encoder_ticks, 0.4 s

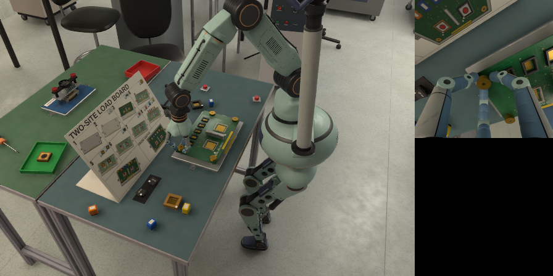R joints -34 26 110 -7 37 -160, 367 262 49, 0 0 -100, -94 -34 0, 25, tips 0 -20 147, 18 10 146, -18 10 147. Torso joints 275. Base. Camera 69 1169 987, 15 -71 -68, -98 -21 1
1657,2346,3305,1964,2467,230,25,0,-20,147,18,10,146,-18,10,147,275,0,0,2048

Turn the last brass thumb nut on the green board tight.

1657,2346,3306,1964,2467,213,7,0,-9,143,6,3,141,-6,3,141,275,0,0,2048
